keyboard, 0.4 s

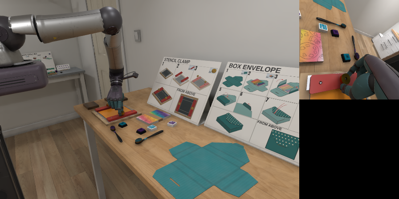R -179 381 968, 0 100 0, -3 0 -100, 11, tips 19 29 124, 16 66 125, 7 45 63, -10 43 56, -22 42 51. Base. Camera 419, -2 32 95, 100 8 0

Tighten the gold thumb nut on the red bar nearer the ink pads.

> z14 thumb -3 -13 1 index 0 10 1 middle 0 -1 5 ring 0 0 3 little 0 -1 3
